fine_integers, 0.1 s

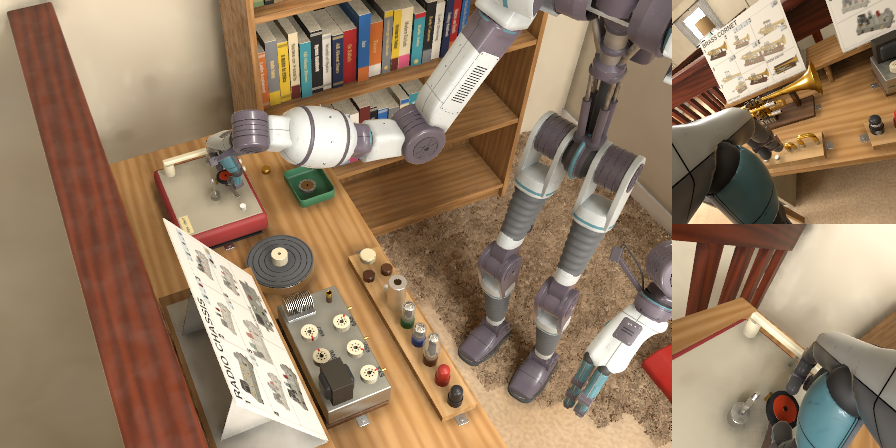R 591 -619 92, 0 -1 -100, -22 -98 1, 23, tips 24 28 133, 25 87 136, 9 56 79. L 556 356 213, 0 0 -100, -100 0 0, 119, tips 21 14 152, 30 -130 154, 6 -130 154. Base. Camera 1369 478 1404, -48 -45 -75, -68 73 0
59083,-61859,9226,31169,-3429,19,2278,2446,2844,13340,2536,8710,13566,860,5615,7889,55581,35610,21270,-22194,22185,4,11900,2137,1351,15194,2993,-12959,15360,580,-13010,15449,0,0,0

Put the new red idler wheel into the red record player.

58882,-61922,8924,31171,-3428,10,742,2435,3314,13218,2622,8130,13406,862,5618,7878,55589,35597,21235,-22196,22188,10,11900,2134,1347,15195,2996,-12954,15362,580,-13005,15450,11,0,0
